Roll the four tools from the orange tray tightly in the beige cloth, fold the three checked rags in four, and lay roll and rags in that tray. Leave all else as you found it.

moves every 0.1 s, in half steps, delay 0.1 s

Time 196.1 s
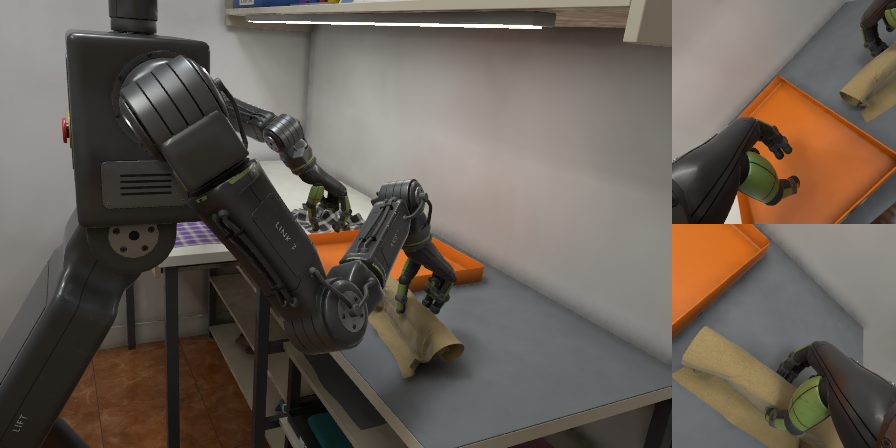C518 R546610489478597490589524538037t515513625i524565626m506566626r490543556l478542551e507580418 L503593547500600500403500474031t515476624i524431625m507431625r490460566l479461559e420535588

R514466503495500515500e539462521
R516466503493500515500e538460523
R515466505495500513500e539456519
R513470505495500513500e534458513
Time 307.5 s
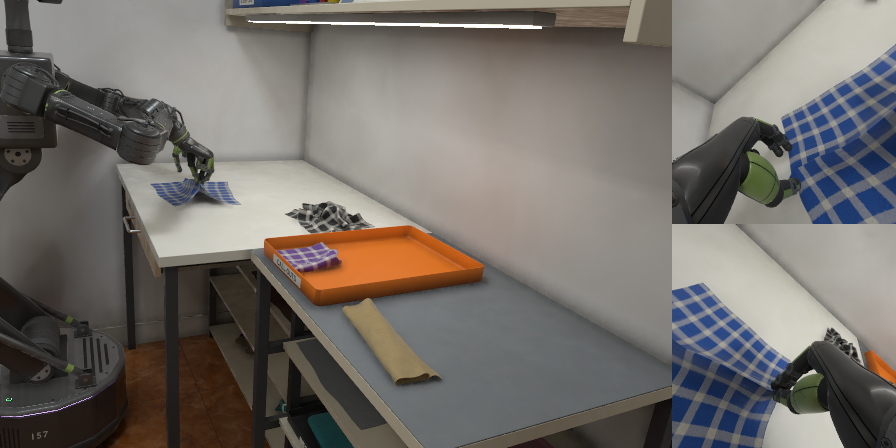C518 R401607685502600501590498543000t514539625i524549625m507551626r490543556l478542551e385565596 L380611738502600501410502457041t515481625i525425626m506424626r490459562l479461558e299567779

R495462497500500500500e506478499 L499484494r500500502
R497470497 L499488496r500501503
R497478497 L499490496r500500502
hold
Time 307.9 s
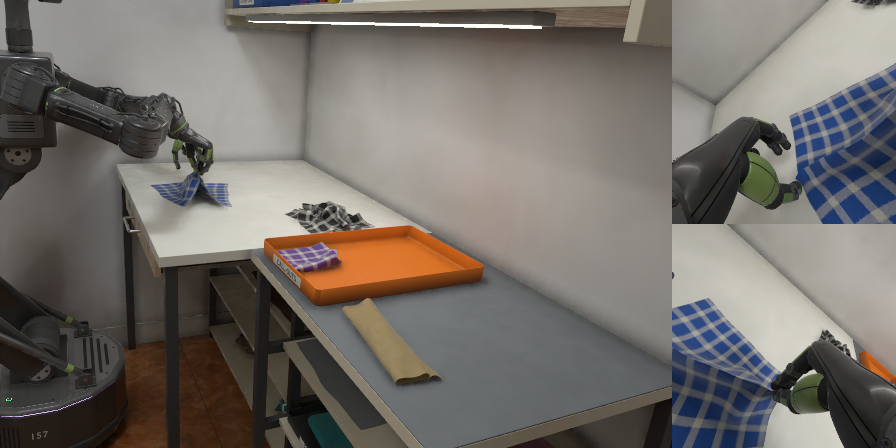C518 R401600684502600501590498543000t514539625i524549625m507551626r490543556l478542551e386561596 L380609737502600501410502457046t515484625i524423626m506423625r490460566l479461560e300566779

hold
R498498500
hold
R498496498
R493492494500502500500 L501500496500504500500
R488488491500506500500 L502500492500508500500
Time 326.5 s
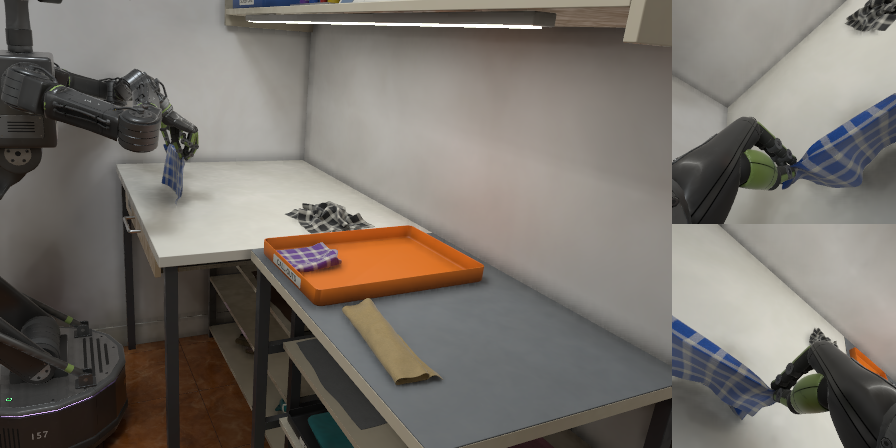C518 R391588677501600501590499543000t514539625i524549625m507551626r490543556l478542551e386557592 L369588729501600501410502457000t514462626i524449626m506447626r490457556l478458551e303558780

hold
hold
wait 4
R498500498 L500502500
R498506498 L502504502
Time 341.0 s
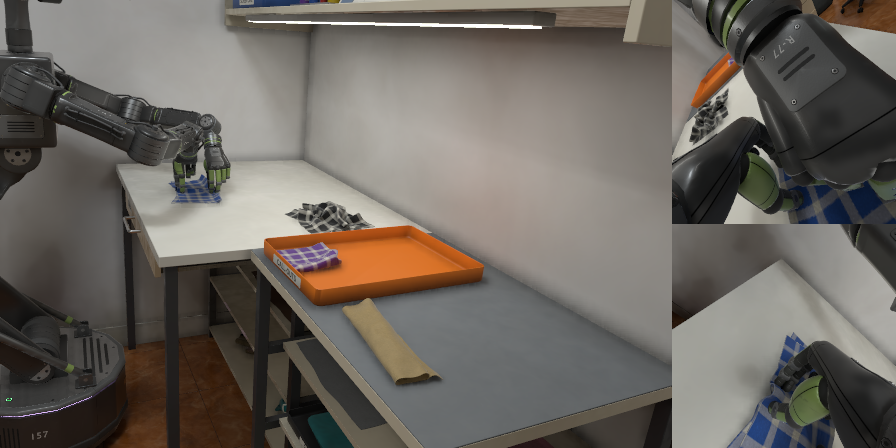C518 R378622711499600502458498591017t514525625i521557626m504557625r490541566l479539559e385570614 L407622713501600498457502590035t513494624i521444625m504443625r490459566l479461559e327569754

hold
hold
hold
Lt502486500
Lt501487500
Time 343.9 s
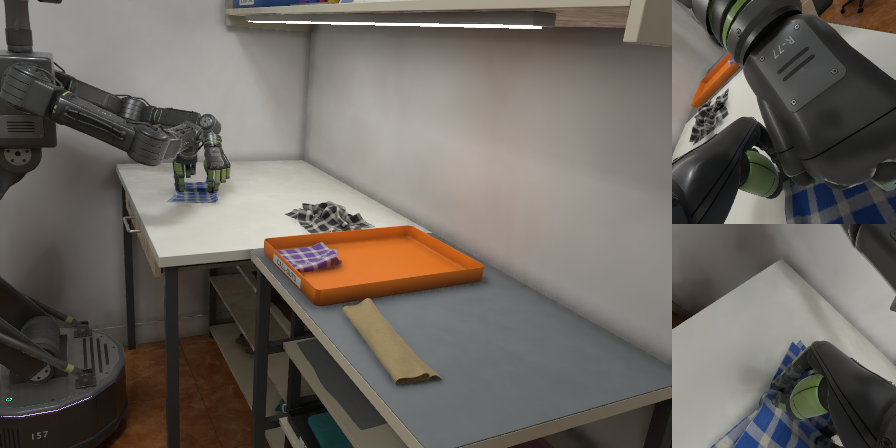C518 R378622711499600502458498591000t514534625i524547625m506550625r490541562l479539556e385570614 L407622713501600498457502590000t515466624i523453625m506451625r490459564l479461557e327569754

Rr500500497l500500498 Ll501500498
Rr500500497l500500498 Lt502478492m498510495r500500497l500500498
Rl500500498 Lr500500497l500500498
Rm499490495r500501497l500501498 Ll500500498
Rl500501498 Lr500499497l500499498
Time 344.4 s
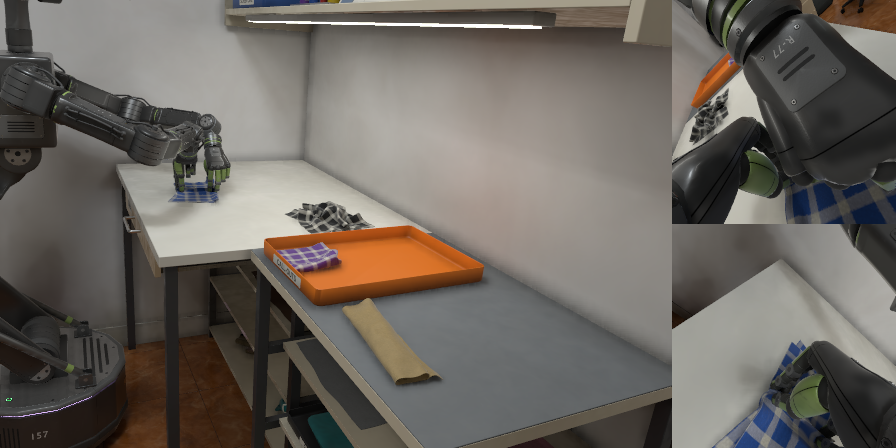C518 R378622711499600502458498591000t514534625i525547625m507550625r490540559l479540553e385570614 L407622713501600498457502590000t516466624i524452625m503452625r490460560l479460554e327569754

Ll500499498
Rt503527490i496491496r499501499l500501499
R497502497 L498498502r499499498l500499499
R499496496r499501499 L496494501l500499499
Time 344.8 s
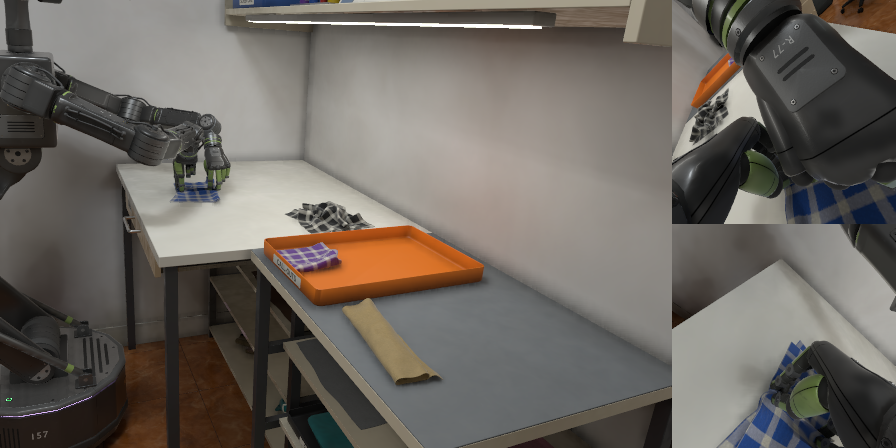C518 R378622711499600502458498591000t514534625i524547625m508550625r490542556l478542551e385570614 L407622713501600498457502590000t516466624i525452625m502453624r490459557l478459552e327569754

R499486494r500501499 L495484503m503508496
R502476492 L497474505r500499499e504482509
R502468492 L495468505
R501468494 L495468505t501477492m498509495
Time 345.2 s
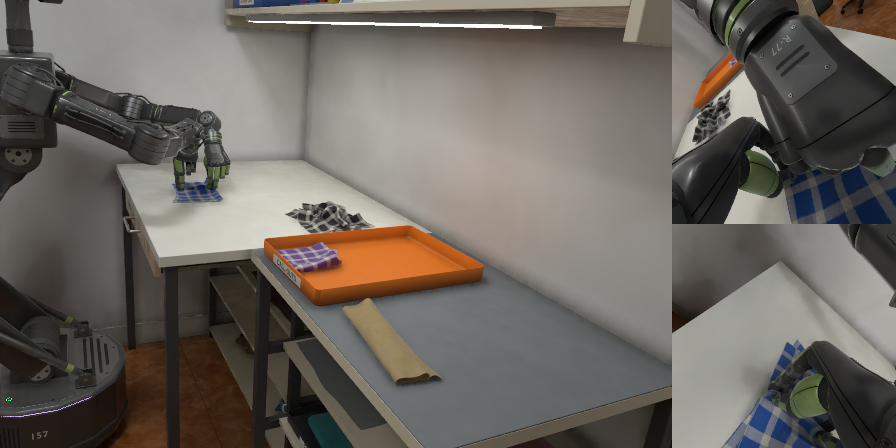C518 R379618709499600502457498590000t514534625i524547624m508550625r490543556l478542551e386568612 L407617714501600498457502590000t517466624i525452625m508452625r490458556l478458551e326567757

R499472494 L495472505r500499500
R499478496 L497478503
R501484496 L498486502
R500492498 Li495511495
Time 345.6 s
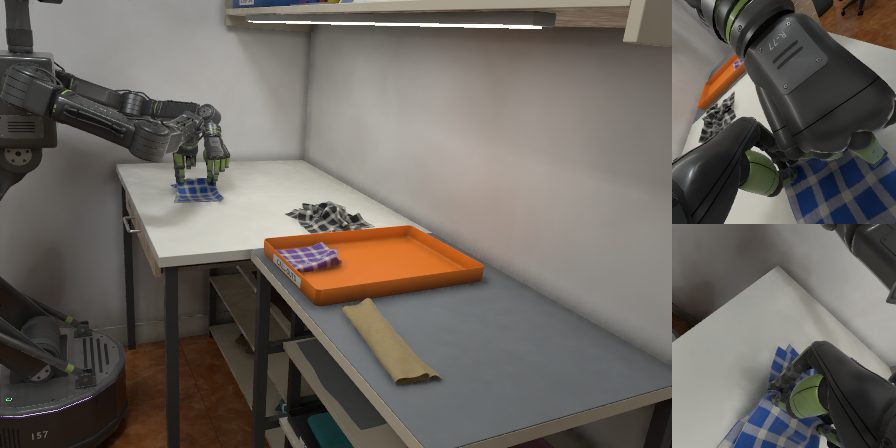C518 R380613708499600502457498590000t514534625i524547624m508550625r490543556l478542551e386566612 L406613715501600498457502590000t517465625i525451625m506452625r490457556l478458551e326565758

Lm499510494
hold
Li497512495
Lt502478492m502509495
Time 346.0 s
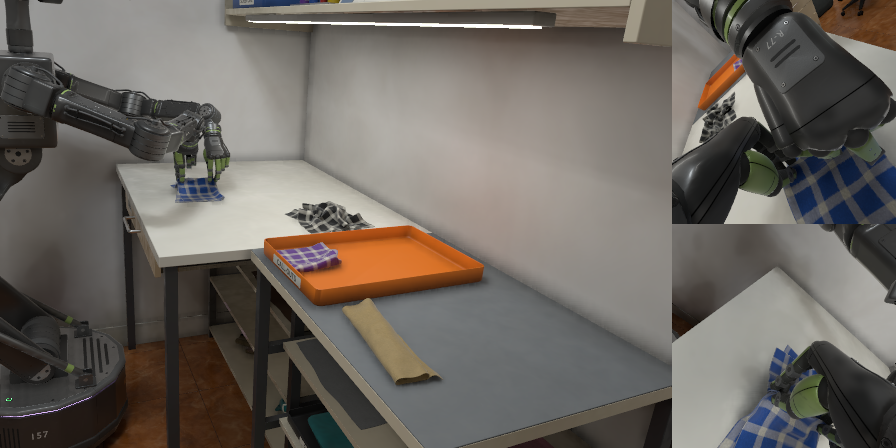C518 R380613708499600502457498590000t514534625i524547624m508550625r490543556l478542551e386566612 L406613715501600498457502590000t516465625i523451625m502453625r490457556l478458551e326565758

hold
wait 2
R498490500 L496490499
R498482498 L496480501
R499468496 L495468505
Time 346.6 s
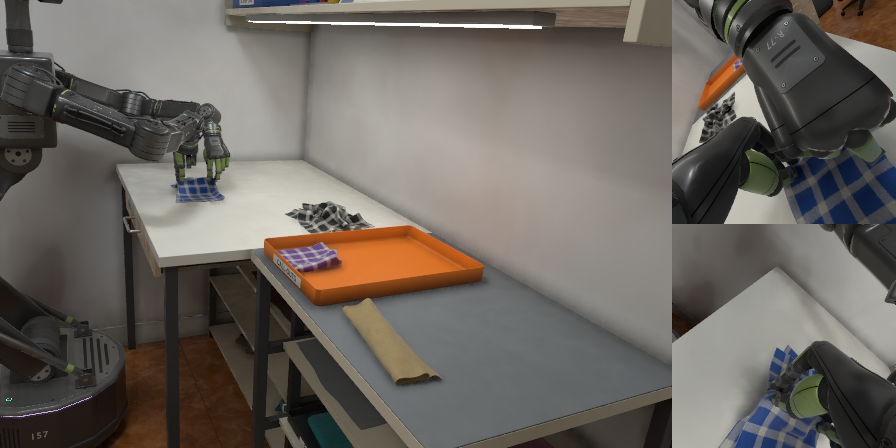C518 R380612708499600502457498590000t514534625i524547624m508550625r490543556l478542551e386565611 L406612715501600498457502590000t517465625i525452625m503453625r490457556l478458551e326564759

R501456494 L495458505
R502444492 L495446505
R500438492e509466496 L495438503
R500432490e510462494 L496434499
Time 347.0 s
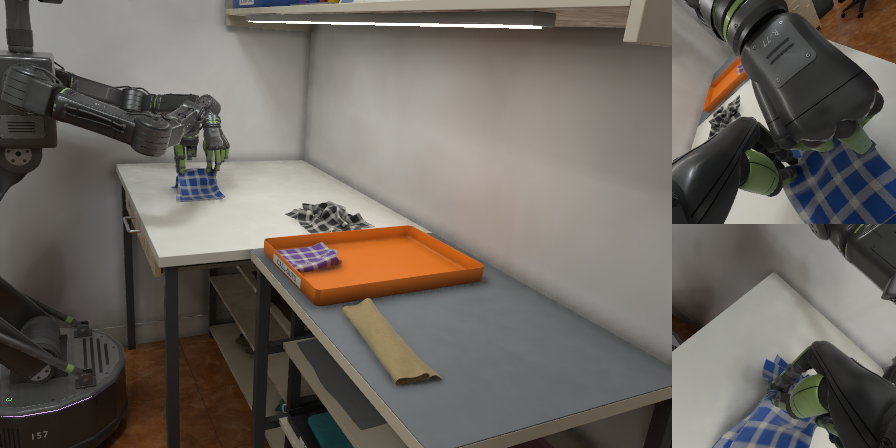C518 R380603707499600502457498590000t514534625i524547624m508550625r490543556l478542551e388560610 L406603716501600498457502590000t517465625i525452625m503453625r490457556l478458551e326560761

R503430488e508466493 L499432496
R503434484e506470491 L500434490502500502500
R507438479 L504438480
R511446468 L511448470500500500500
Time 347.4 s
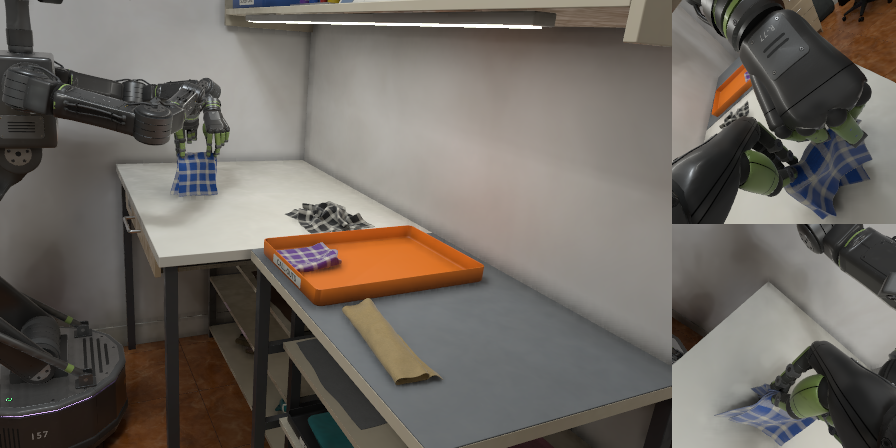C518 R381590705499600502457498590000t514534625i524547624m508550625r490543556l478542551e389554609 L406590715501600498457502590000t517465625i525452625m503453625r490457556l478458551e327554761

R515456458 L515456460
R517468450 L519466449
R520474447 L522472445e532472458
R520476447500500502500 L522478445
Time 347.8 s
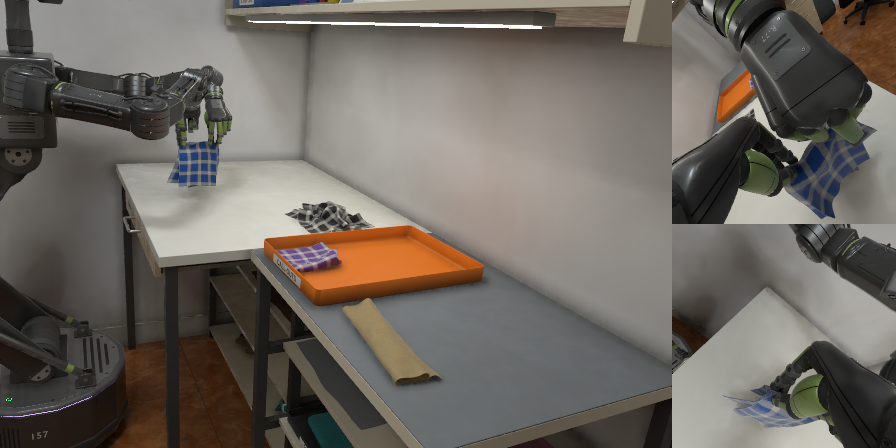C518 R385581695500600502457498590000t514534625i524547624m508550625r490543556l478542551e389550600 L410581705500600498457502590000t517465625i525452625m503453625r490457556l478458551e334548753

R516478454 L518480453
R509486467 L511486468
R504490480 L504488480
R502494492 L500494492
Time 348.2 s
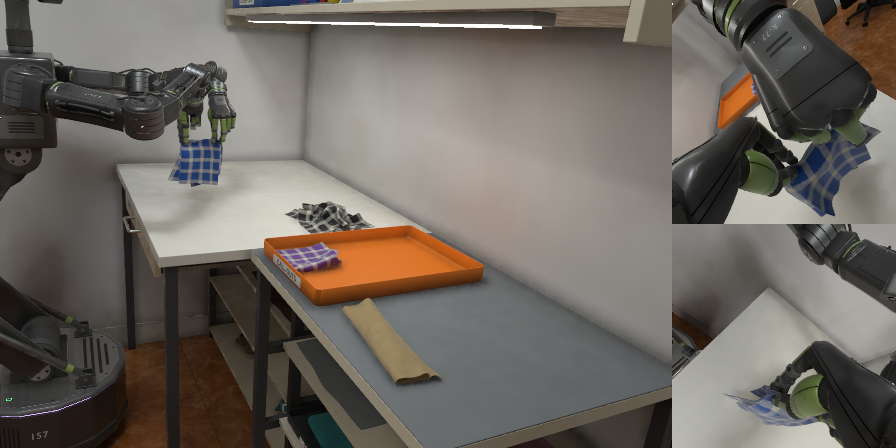C518 R389577686499600502457498590000t514534625i524547624m508550625r490543556l478542551e388549594 L414577696500600499457501590000t517465625i525452625m503453625r490457556l478458551e337545747

L498496498
hold
hold
hold
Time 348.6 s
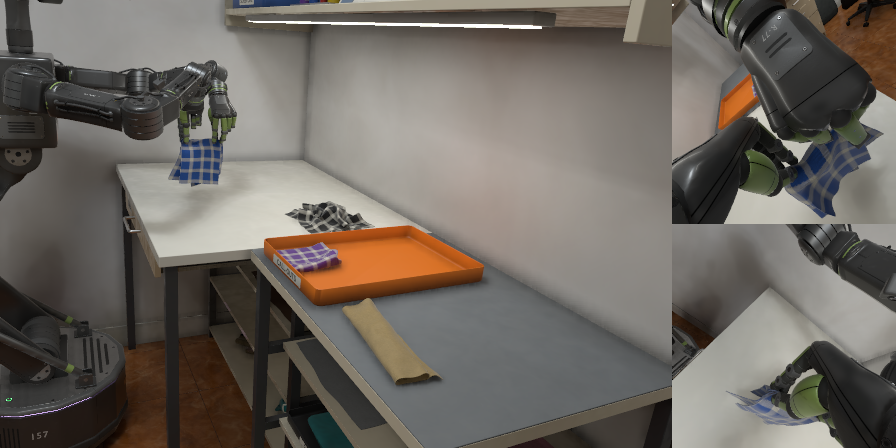C518 R390577685499600502457498590000t514534625i524547624m508550625r490543556l478542551e388549594 L414577695500600498457502590000t517465625i525452625m503453625r490457556l478458551e338545746

hold
R496496501 L495498503
hold
hold
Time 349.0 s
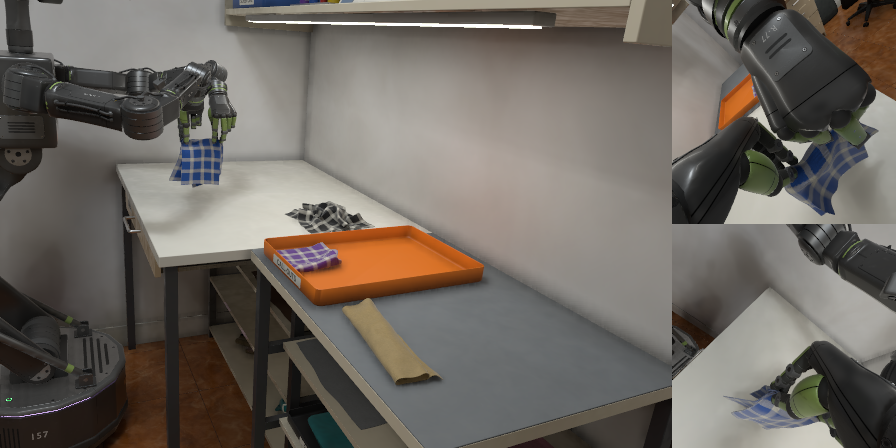C518 R389577685499600502457498590000t514534625i524547624m508550625r490543556l478542551e388549594 L414577695501600498457502590000t517465625i525452625m503453625r490457556l478458551e338545746

hold
L498496502
hold
hold
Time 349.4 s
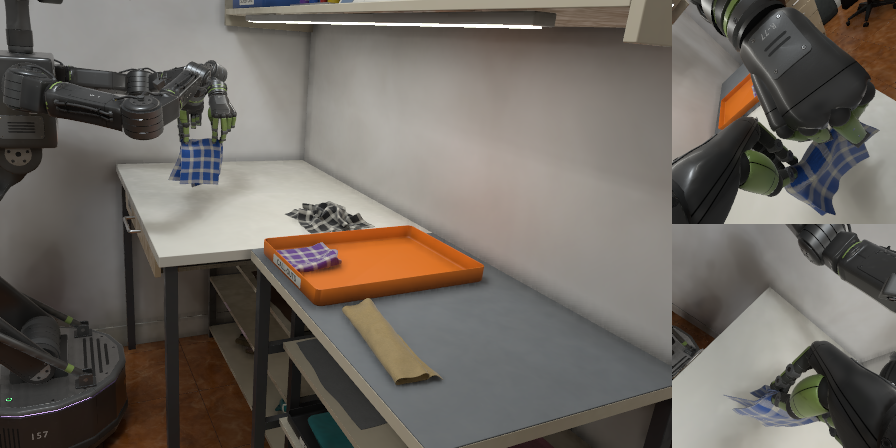C518 R389577685499600502457498590000t514534625i524547624m508550625r490543556l478542551e388549594 L414577696500600498457502590000t517465625i525452625m503453625r490457556l478458551e338545746

hold
hold
hold
hold
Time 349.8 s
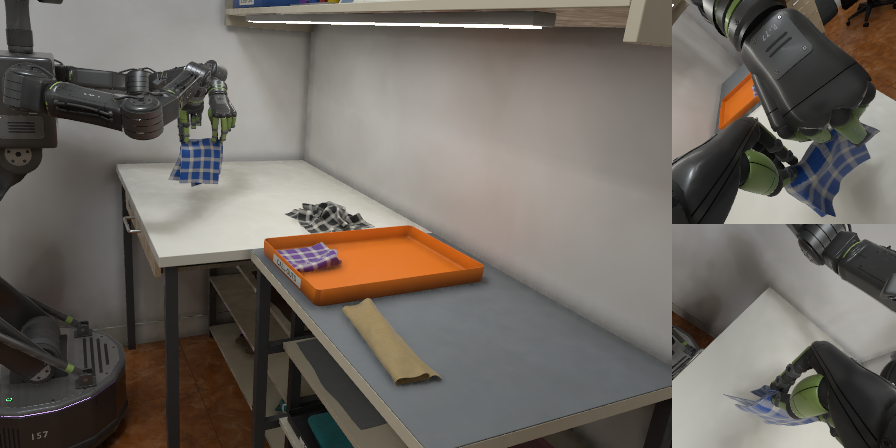C518 R389577685499600502457498590000t514534625i524547624m508550625r490543556l478542551e388549594 L414577696500600498457502590000t517465625i525452625m503453625r490457556l478458551e338545746

hold
hold
hold
hold
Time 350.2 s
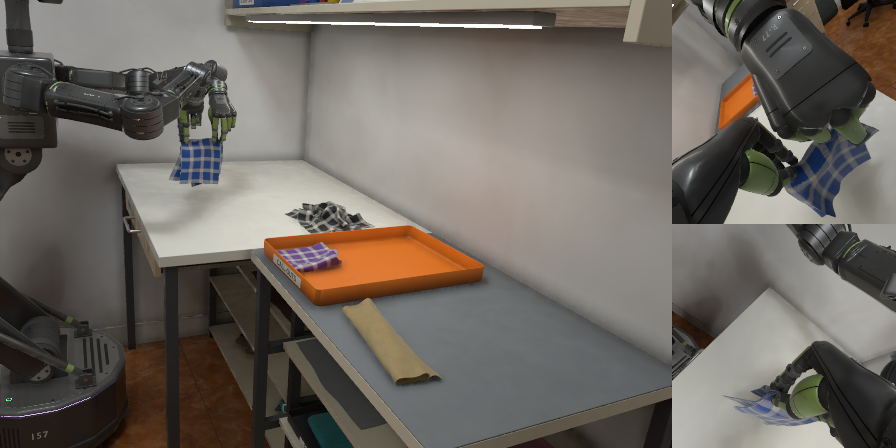C518 R389577685499600502457498590000t514534625i524547624m508550625r490543556l478542551e388549594 L414577696500600498457502590000t517465625i525452625m503453625r490457556l478458551e338545746

hold
hold
hold
hold
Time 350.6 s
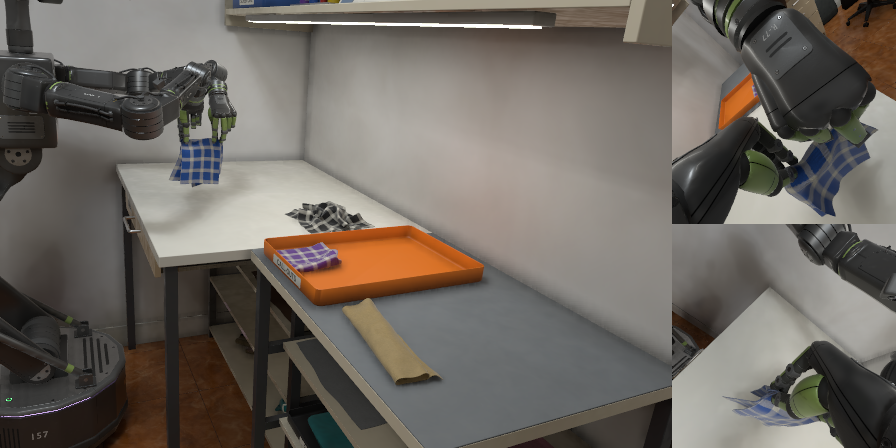C518 R389577685499600502457498590000t514534625i524547624m508550625r490543556l478542551e388549594 L414577696500600498457502590000t517465625i525452625m503453625r490457556l478458551e338545746

hold
hold
hold
hold
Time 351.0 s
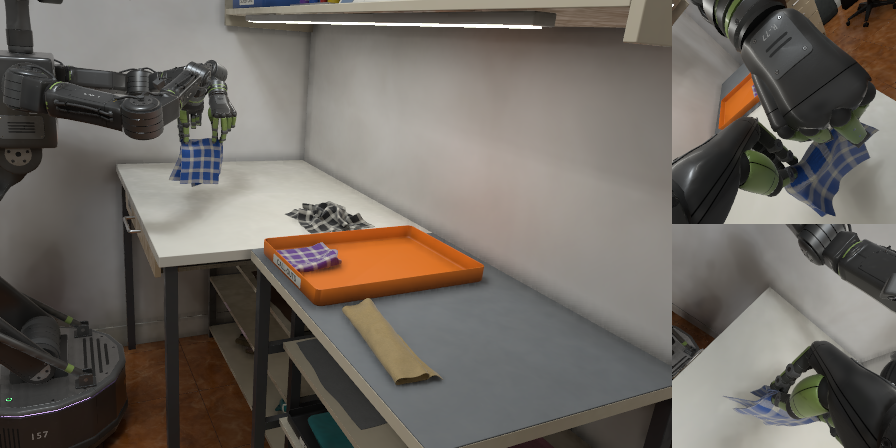C518 R389577685499600502457498590000t514534625i524547625m508550625r490543556l478542551e388549594 L414577696500600498457502590000t517465625i525452625m503453625r490457556l478458551e338545746

hold
hold
hold
hold
hold
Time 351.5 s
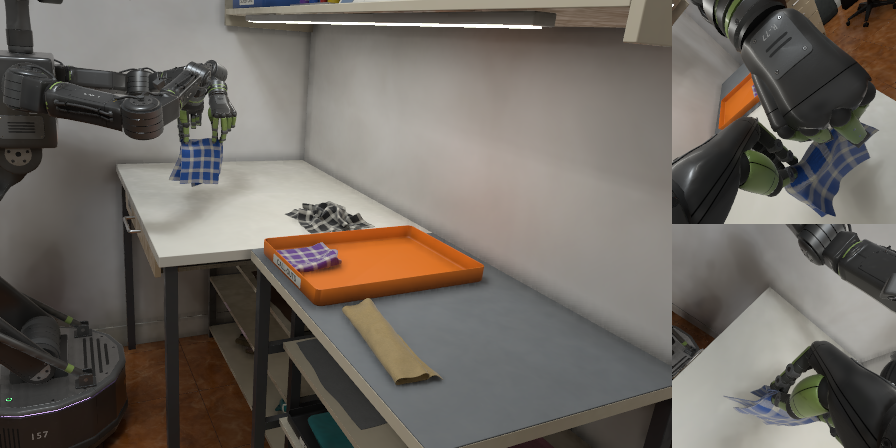C518 R389577685499600502457498590000t514534625i524547625m508550625r490543556l478542551e388549594 L414577696500600498457502590000t517465625i525452625m503453625r490457556l478458551e338545746

B500497500
B500492500
R498498500 B500485501
B500479501
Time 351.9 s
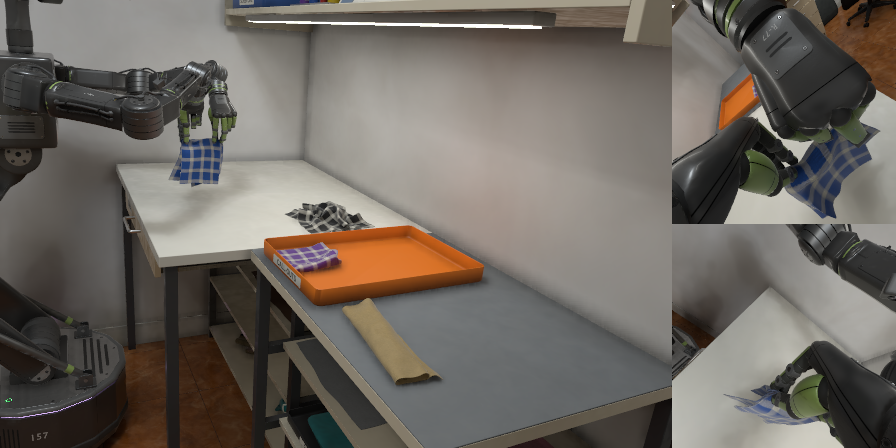C518 R390577684499600501457498590000t514534625i524547625m508550625r490543556l478542551e389549592 L414577694501600498457502590000t517465625i525452625m503453625r490457556l478458551e339545745

B500473501
B501468501
B501462502
B501458502
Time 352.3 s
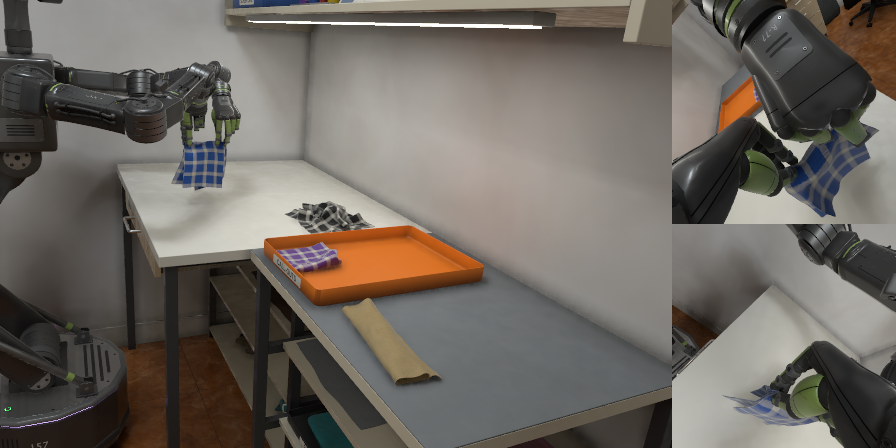C518 R395577673499600501457498590000t514534625i524547625m508550625r490543556l478542551e393549583 L420576683501600498457502590000t517465625i525452625m503453625r490457556l478458551e343545735

B500453502
B500449502
L497498497 B501445502
B501442502
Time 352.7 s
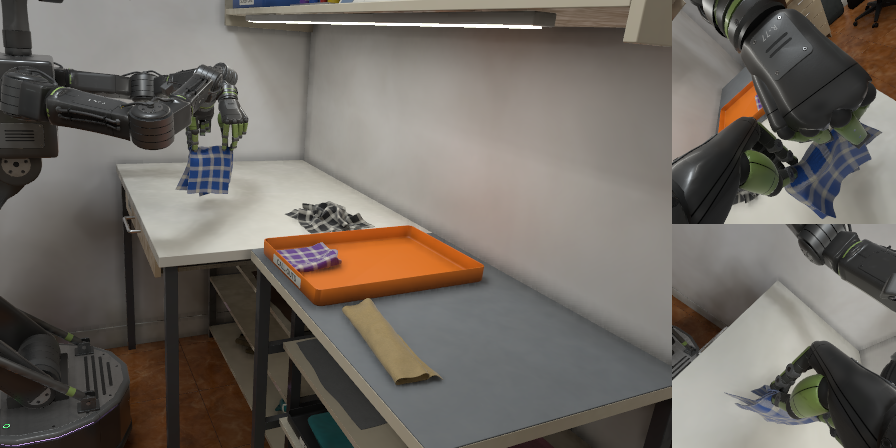C518 R405576652499600501456498590000t514534625i524547625m508550625r490543556l478542551e405549560 L429576663501600498456502590000t517465625i525452625m503453625r490457556l478458551e353545712

B501440502
B501437502
B501436502
B501435503
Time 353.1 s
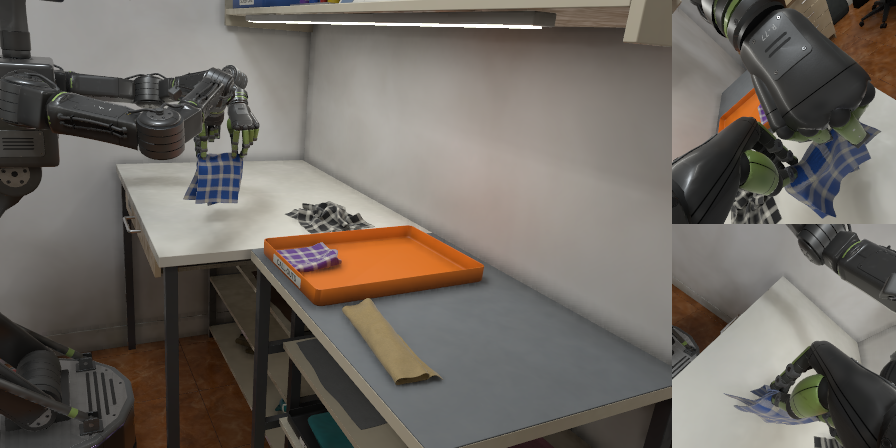C518 R415577632499600501456498590000t514534625i524547625m508550625r490543556l478542551e414549543 L439577642501600498456502590000t517465625i525452625m503453625r490457556l478458551e361545694

B501435503
B501435503
B501435502
B501436502
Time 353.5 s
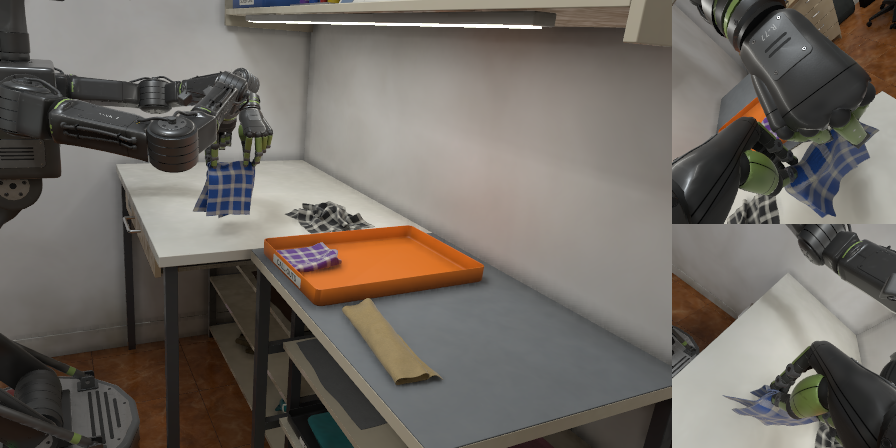C518 R427577607499600501455498589000t514534625i524547625m508550625r490543556l478542551e427549518 L451577618501600498455502589000t517465625i525452625m503453625r490457556l478458551e373545670

B501439502
B500441503
B500444502
B501447502
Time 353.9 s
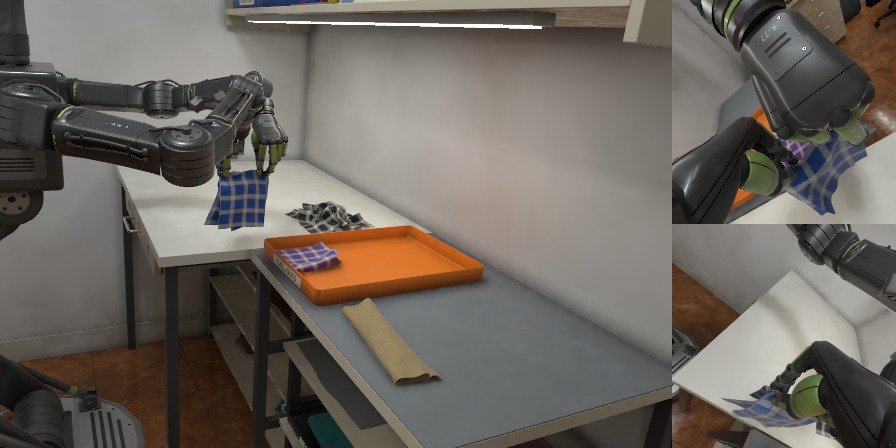C518 R440577582499600502454498589000t514534625i524547625m508550625r490543556l478542551e441549490 L464577592500600498454502589000t517465625i525452625m503453625r490457556l478458551e386545641

B501451502
B501455502
B500460501
B500465501
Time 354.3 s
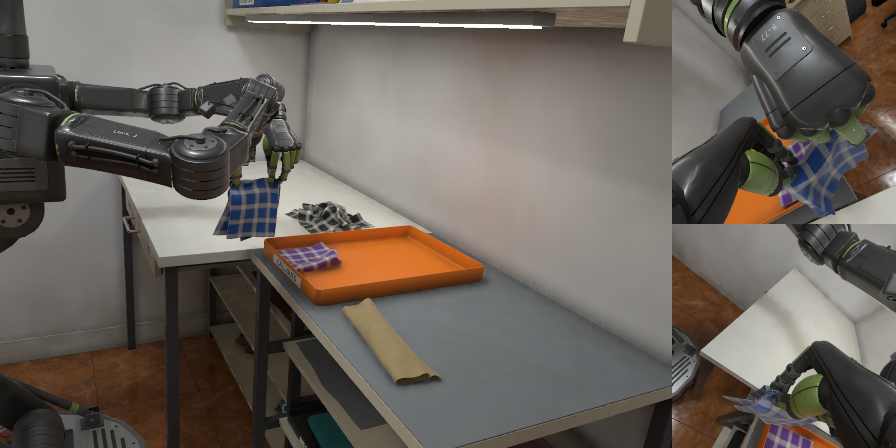C518 R449577564499600502454498589000t514534625i524547625m508550625r490543556l478542551e451549473 L473577575500600498454502589000t517465625i525452625m503453625r490457556l478458551e395545623

B500471501
B501477501
B501483501
B500488501
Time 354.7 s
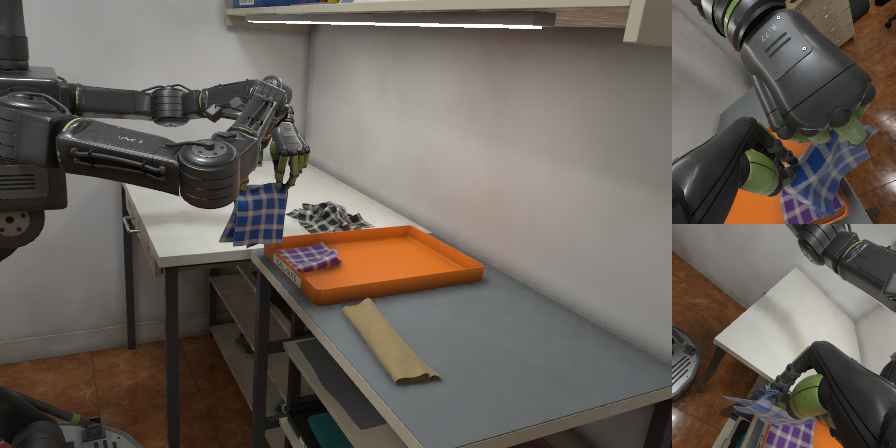C518 R453577555499600502453498588000t514534625i524547625m508550625r490543556l478542551e456549464 L477577566501600499454502589000t517465625i525452625m503453625r490457556l478458551e399545614

hold
B502495500
B508488500
B516476500
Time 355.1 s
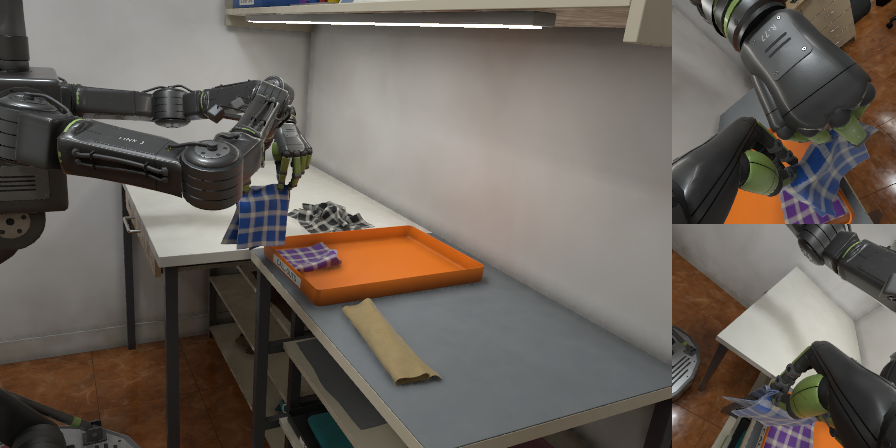C518 R455576554499600501453499588000t514534625i524547625m508550625r490543556l478542551e458549462 L479576565501600498454502589000t517465625i525452625m503453625r490457556l478458551e402545612

B522466500
B528457500
B531451500
B534447501
